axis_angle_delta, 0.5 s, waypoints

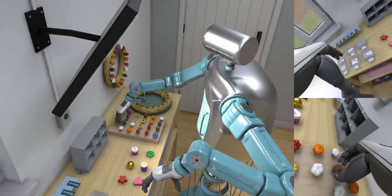R 575 -210 39, 0 0 -100, 74 67 0, 29, tips 15 25 124, 24 69 125, 7 69 125. L 323 441 273, 0 0 -100, -100 0 0, 96, tips 15 12 123, 21 -106 124, 4 -106 125. Base. Camera 333 990 1026, 6 -83 -56, -100 -7 -1

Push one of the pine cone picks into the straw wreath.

right position: 0.0 0.0 -1.6; rotation: 0.38 -0.59 -0.71 0.3; gripper: 2.9; thumb: 0.0 0.1 0.0; index: 0.0 0.0 0.0; middle: 0.0 0.0 0.0
left position: 0.0 0.0 0.0
base: 0.1 0.0 0.0
